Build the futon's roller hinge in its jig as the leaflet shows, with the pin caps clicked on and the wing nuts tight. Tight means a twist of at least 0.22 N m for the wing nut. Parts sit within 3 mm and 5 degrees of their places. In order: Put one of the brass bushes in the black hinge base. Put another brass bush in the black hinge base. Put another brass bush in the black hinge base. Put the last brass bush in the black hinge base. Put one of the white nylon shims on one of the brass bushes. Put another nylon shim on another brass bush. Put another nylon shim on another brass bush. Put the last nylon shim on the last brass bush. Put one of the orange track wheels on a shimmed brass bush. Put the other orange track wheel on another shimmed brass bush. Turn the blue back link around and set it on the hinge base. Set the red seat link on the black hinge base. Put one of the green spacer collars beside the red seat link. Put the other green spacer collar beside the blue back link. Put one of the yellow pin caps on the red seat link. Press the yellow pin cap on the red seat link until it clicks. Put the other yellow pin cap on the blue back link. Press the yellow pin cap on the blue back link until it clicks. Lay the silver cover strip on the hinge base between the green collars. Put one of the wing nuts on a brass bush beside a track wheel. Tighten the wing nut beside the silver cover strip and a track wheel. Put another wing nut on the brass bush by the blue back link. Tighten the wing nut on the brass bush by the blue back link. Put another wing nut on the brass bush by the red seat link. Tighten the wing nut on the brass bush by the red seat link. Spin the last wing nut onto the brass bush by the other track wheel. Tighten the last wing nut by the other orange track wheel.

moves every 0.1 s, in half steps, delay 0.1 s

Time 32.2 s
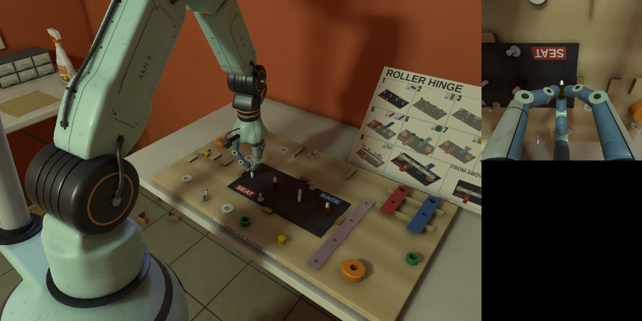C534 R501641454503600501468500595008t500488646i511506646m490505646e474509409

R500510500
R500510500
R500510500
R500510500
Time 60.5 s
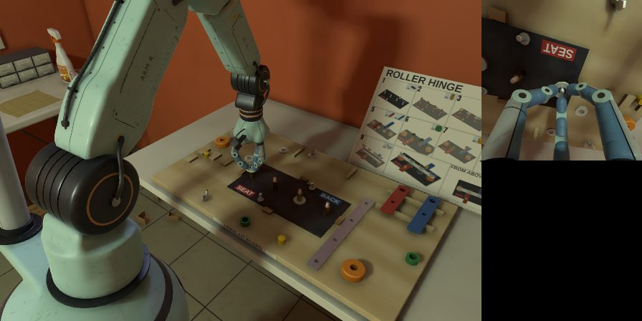C534 R502641455500600500444500583016t500485646i515509646m487507646e475509409

R500508500
R500508500
R500510500
R500510500
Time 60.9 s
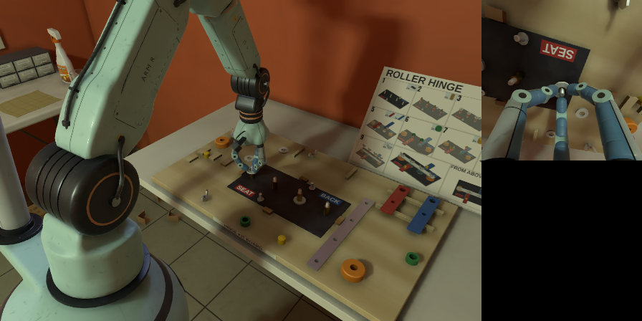C534 R502643455500600500444500583016t500485646i515509646m487507646e475511410

R500510500
R500510500
R500512500
R500510500
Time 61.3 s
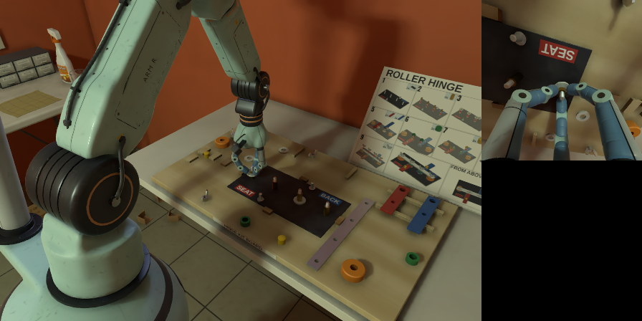C534 R502645455500600500444500583016t500485646i515509646m487507646e476511411

R500510500
R500510500
R500510500
R500510500
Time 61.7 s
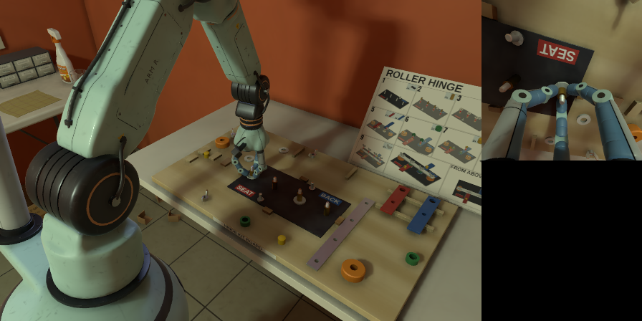C534 R502647455500600500444500583016t500485646i515509646m487507646e476513412

R500508500
hold
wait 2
R500498500t500503498i494496496m506497496
Rt500494500i502501499m496502499
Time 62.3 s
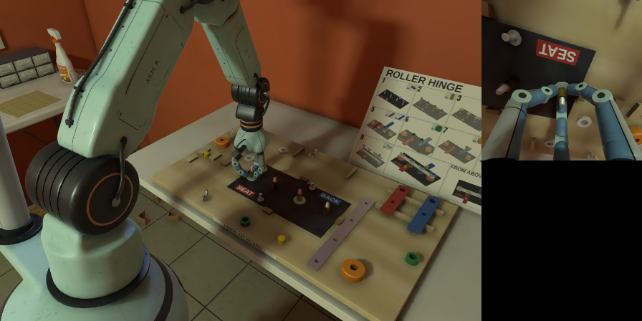C534 R502648455500600500444500583016t500485646i515509646m487507646e477514413

R500498500t500488500i508505500m490506500
R500498500t500487501i509506501m489507501
R500494500t500492500
R500482500
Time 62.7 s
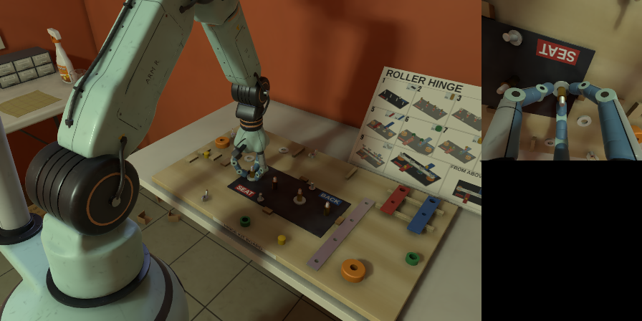C534 R502648455500600500444500583036t500473646i522513646m478512646e477513412

R500468502500502500500
R499454516500508500500
R497448534500512500500t500500501
R496462560500516500500
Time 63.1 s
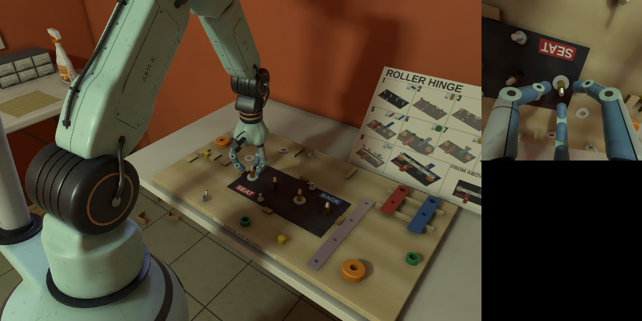C534 R502641456500600500447500585040t500472646i524514647m476514647e475510410

R493486582500518500500
R492510588500518500500
R494526576500518500500
R495538552500518500500
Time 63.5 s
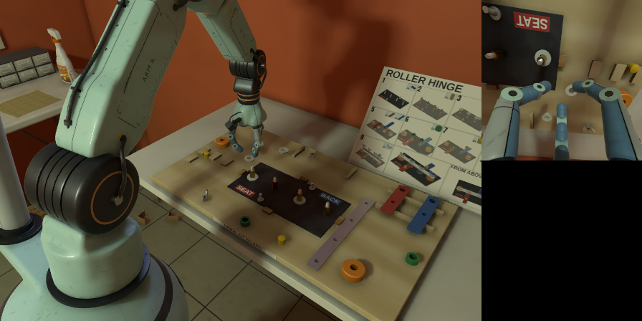C534 R500638474500600500459500591040t500472647i524514647m475514647e473517418

R497542526502514500500
R500536510502508498500
R502524502502504498500
R500512500500502500500
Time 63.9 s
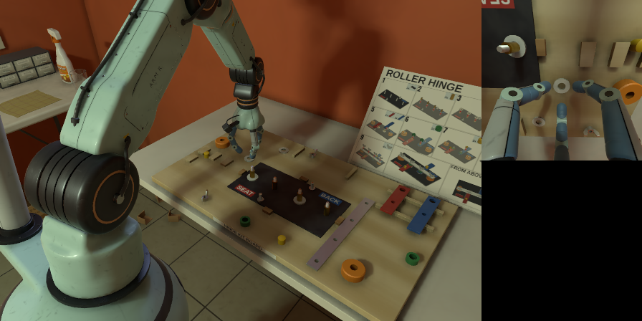C534 R499646479500600500467500594040t500472647i524514647m475514647e474523423

hold
hold
hold
hold
R500506500
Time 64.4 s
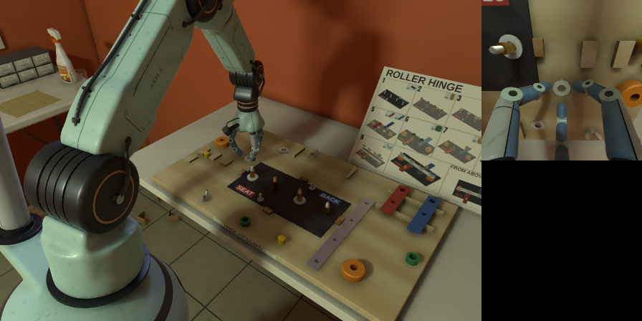C534 R499647479500600500468500595040t500472647i524514647m475514647e474523423

R500512500
R500514500
R500512500
hold
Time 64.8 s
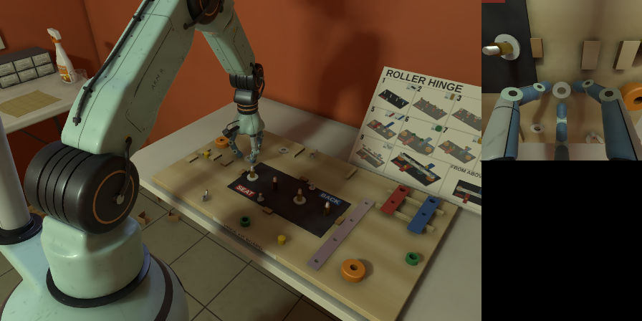C534 R499649479500600500468500595040t500472647i524514647m475514647e475524424

hold
hold
Rt500506500i496498500m505497500
hold
Rt500506500i496498500
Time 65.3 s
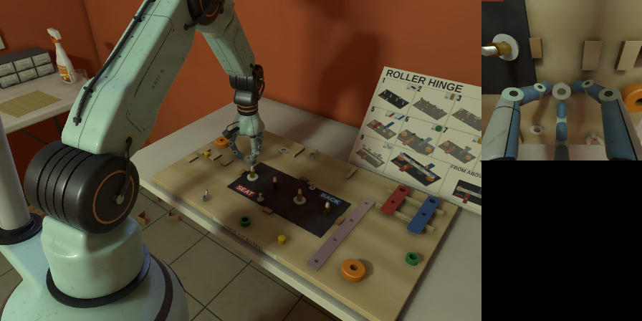C534 R499650479500600500468500595036t500475647i523513647m477513647e475525424

Rt500506500i496497500m505497500
Rt500506500i496497500m505497500
Rt500506500i496497500m505497500
Rt500506500i495498500m505497500
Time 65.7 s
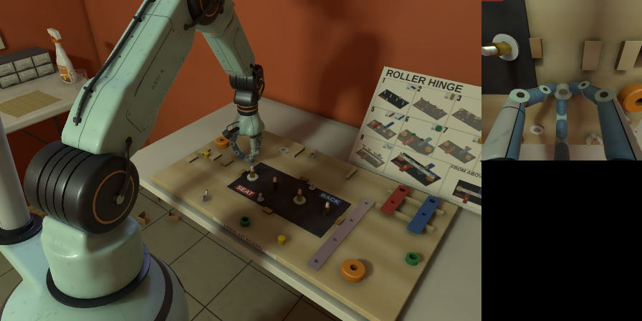C534 R499650479500600500468500595024t500482647i519510647m482510647e475525424

Rt500503498i497499498m504498498
Rt500507497i492496496m509495496
Rt500507497i491495496m510495496
Rt500507497i490494496m510495495
Rt500508496i488494495m511494494
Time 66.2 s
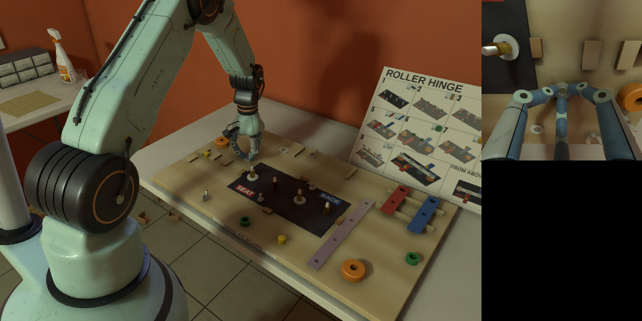C534 R499649479500600500468500595016t500486646i516509646m486508647e475525424

Rt500509496i488493494m512493494
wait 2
R500484498
R500464498
R504438491
R509428475
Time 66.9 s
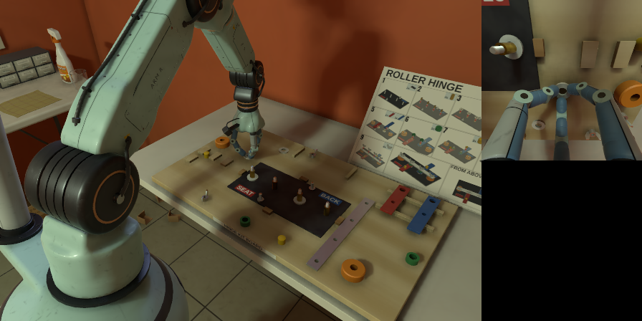C534 R500644479500600500468500595016t500486646i516509646m486508647e474520421

R525444446
R538476416
R545494401
R545500399500500500500
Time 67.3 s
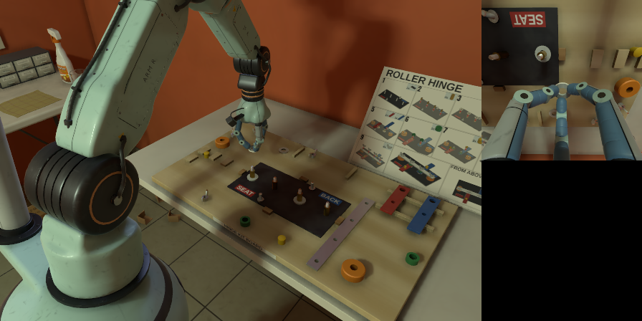C534 R504635468500600500468500595016t500486646i516509646m486508647e474512413

R542502405
R539504410
R530512433
R520522453
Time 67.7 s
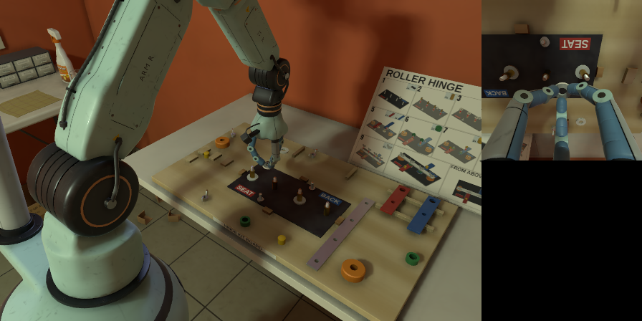C534 R514635447500600501468499595016t500486646i516509646m486508647e478507403

R510526480
R503524495
R500514500
R500504500
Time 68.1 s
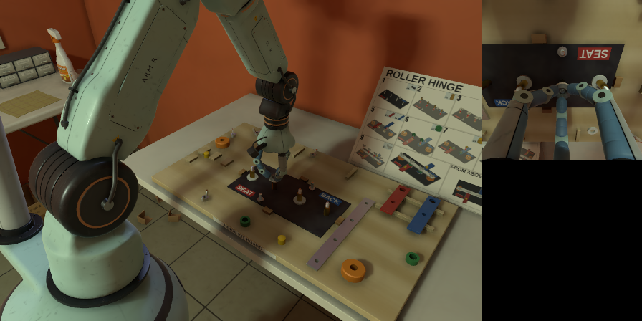C534 R517640441500600500468500595016t500486646i516509646m486508647e481508402

hold
hold
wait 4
R500502502
R502504502
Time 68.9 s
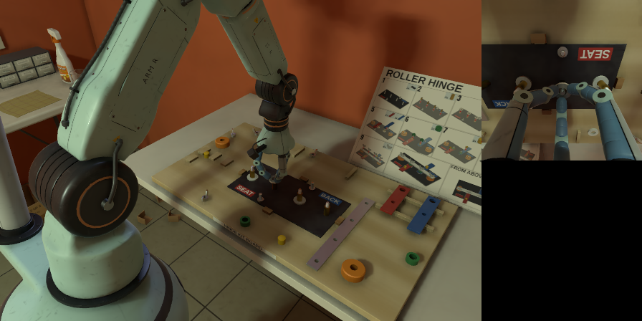C534 R517640441500600500468500595016t500486646i516509646m486508647e481508402

R502506502
R500508500
R498510500
R500510500
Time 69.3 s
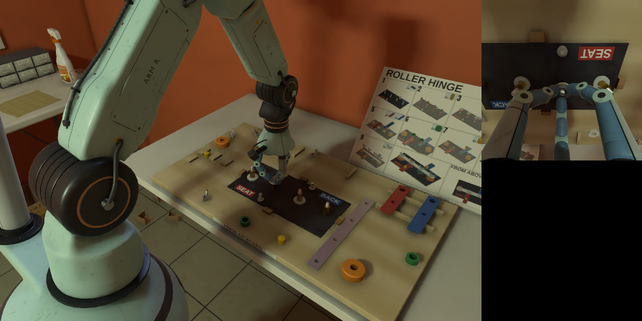C534 R517642441500600500468500595016t500486646i516509646m486508647e482509403

R500510500
R500510500
R500510500
R500510500
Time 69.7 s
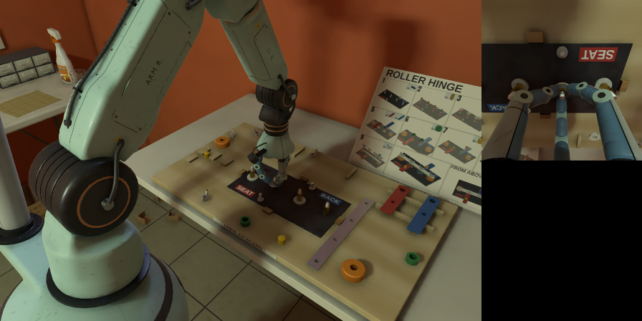C534 R517644441500600500468500595016t500486646i516509646m486508647e483511404

R500510500
R500510500
R500510500
R500510500
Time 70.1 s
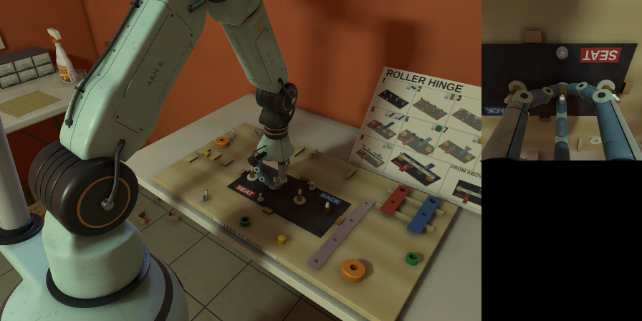C534 R517646441500600500468500595016t500486646i516509646m486508647e484512405

R500510500
R500508500
hold
hold
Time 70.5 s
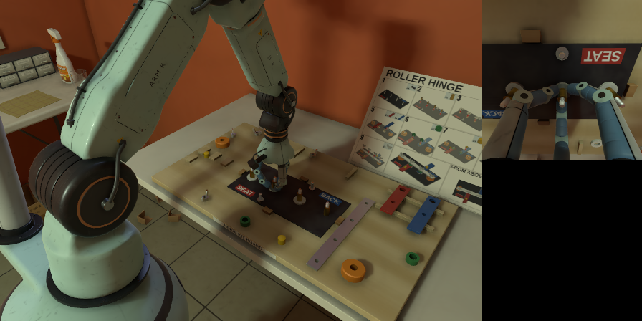C534 R517648441500600500468500595016t500486646i516509646m486508647e484513406

hold
Rt500507496i490494495m510495494
R500498500t500498499i497499498m502499498
Rt500489500i505503500m493504500
R500498500t500486500i508505500m490506500
R500498500t500487501i509506501m489507501
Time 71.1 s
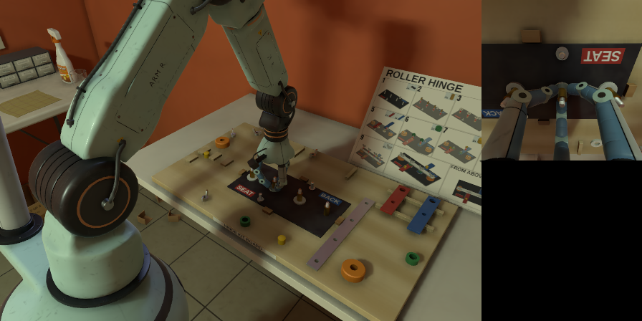C534 R517648441500600500468500595018t500484646i516509646m486508646e484513406

R500494500t500494500m493504500
R500482500i502502500m497502500
R502468502
R505452517
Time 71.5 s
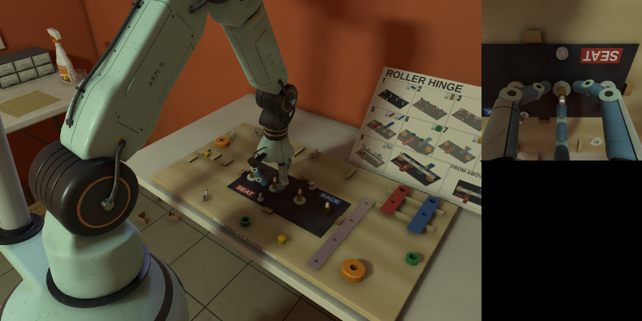C534 R517646441500600500468500595040t500472646i524514647m476514646e484512405

R508448538500502500500
R515462566500504500500
R518480590500506502500
R520492600500506502500
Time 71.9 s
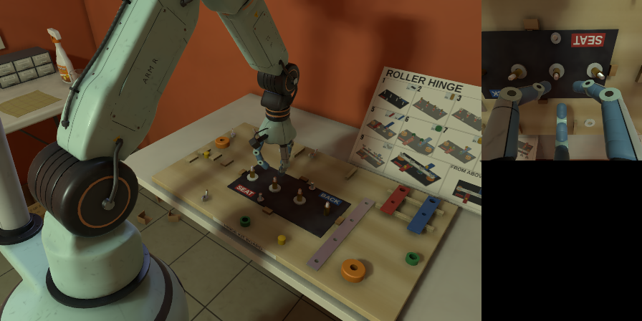C534 R518636449501600500469500595040t500472646i524514646m476514646e481509404

R522498601500506500500
R521504596500506498500
R521510594502504498500
R518520590502504500500
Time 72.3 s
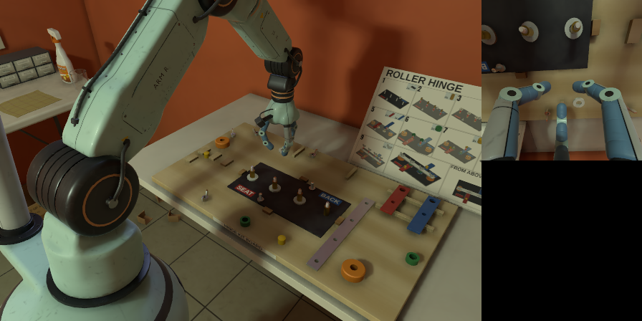C534 R523636471500600499474501596040t500472646i524514646m476514646e483520415

R517528577502506500500
R513536558
R507538534502504498500
R505534517
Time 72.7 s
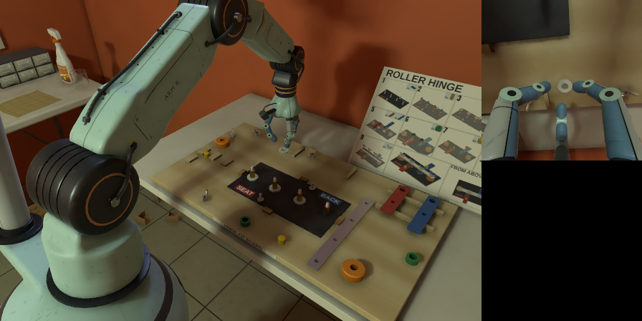C534 R526641488499600500477500597040t500472646i524514646m476514646e486535424

R503524507
R500512500
hold
R500500500
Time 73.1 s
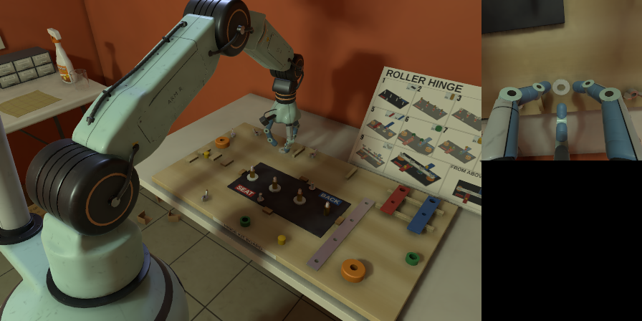C534 R527647490500600500478500598040t500472646i524514646m476514646e487540426

hold
hold
R500506500
R500514498
R500514498
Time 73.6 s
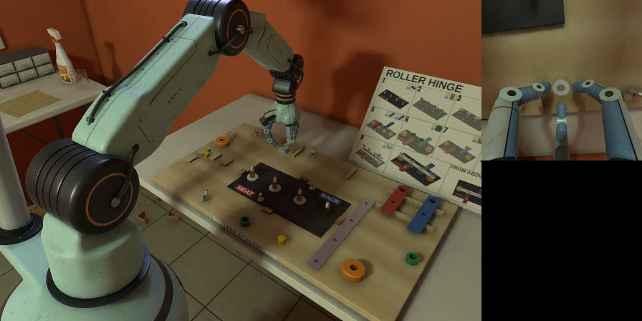C534 R527648490500600500478500598040t500472646i524514646m476514646e487540427

R500510500
R500506500
R500502500
hold
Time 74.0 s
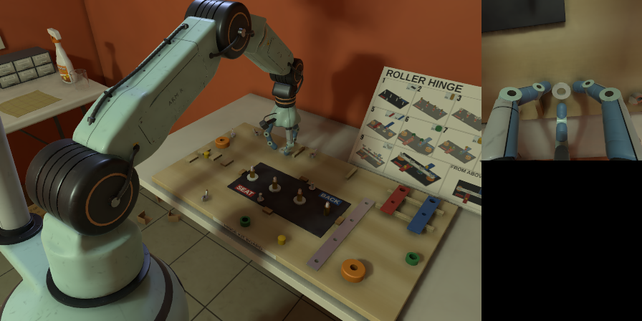C534 R527650490500600500478500598040t500472646i524514646m476514646e487541427

hold
Rt500504500i496497500m504498500
hold
Rt500504500m504498500
Rt500504500i496498500m504498500
Rt500504500i496498500m504498500
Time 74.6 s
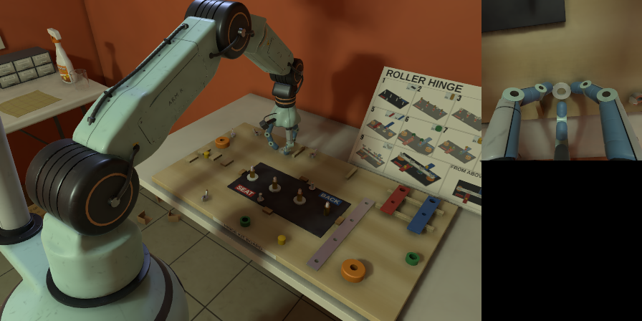C534 R527649490500600500478500598033t500476646i521512646m479512646e487541427

Rt500504500i496498500m504498500
Rt500504500i496498500m504498500
Rt500504500i496498500m504497500
Rt500504500i496498500m504497500
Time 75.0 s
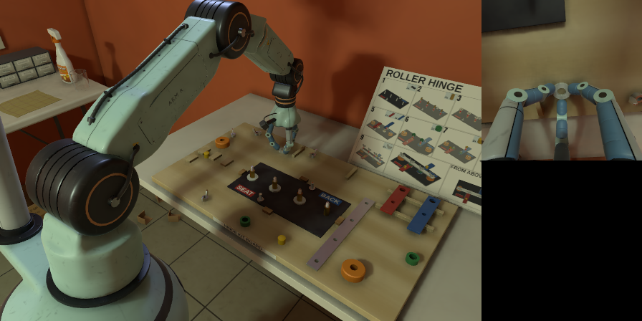C534 R527649490500600500478500598023t500480646i517510646m483510647e487541427

Rt500504500i500499500m500499500
Rt500504500i501500500m499501500
Rt500500499i498499499m502499499
Rt500502498i494496497m507496497
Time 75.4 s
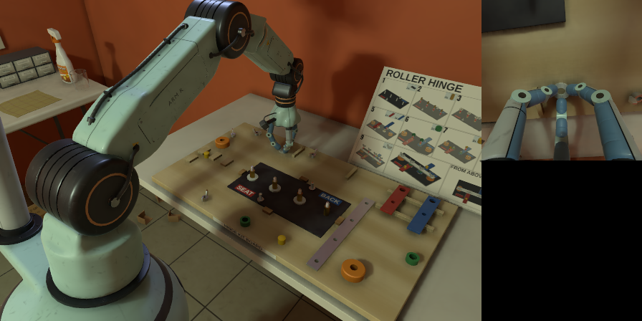C534 R527649490500600500478500598017t500485646i515508647m485508647e487541427

Rt500505497i489494495m511494495
Rt500507497i488494494m512493494
Rm512494494
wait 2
R500484500
